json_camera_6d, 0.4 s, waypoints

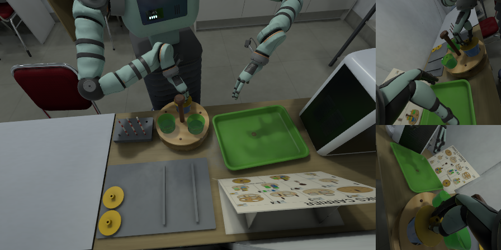R -22 -120 807, 7 54 84, 54 69 -49, 12, tips 12 26 104, 20 49 105, 5 51 105. L 216 -147 734, 4 53 85, 65 -66 38, 81, tips 13 10 103, 17 -88 105, 3 -90 106. Base. Camera 756, -4 -53 -85
{"right": {"position": [-0.022, -0.120, 0.807], "rotation": [0.838, -0.486, 0.249, 0.542, 0.685, -0.486], "gripper": 0.012, "thumb": [0.012, 0.026, 0.104], "index": [0.020, 0.049, 0.105], "middle": [0.005, 0.051, 0.105]}, "left": {"position": [0.216, -0.147, 0.734], "rotation": [-0.757, -0.540, 0.367, 0.652, -0.657, 0.378], "gripper": 0.081, "thumb": [0.013, 0.010, 0.103], "index": [0.017, -0.088, 0.105], "middle": [0.003, -0.090, 0.106]}, "base": [0.000, 0.000, 0.000]}

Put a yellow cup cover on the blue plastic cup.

{"right": {"position": [-0.022, -0.122, 0.805], "rotation": [0.838, -0.486, 0.249, 0.542, 0.685, -0.487], "gripper": 0.018, "thumb": [0.012, 0.023, 0.104], "index": [0.020, 0.053, 0.106], "middle": [0.005, 0.054, 0.105]}, "left": {"position": [0.216, -0.147, 0.734], "rotation": [-0.757, -0.540, 0.368, 0.652, -0.658, 0.377], "gripper": 0.081, "thumb": [0.013, 0.010, 0.103], "index": [0.017, -0.089, 0.105], "middle": [0.003, -0.090, 0.106]}, "base": [0.000, 0.000, 0.000]}
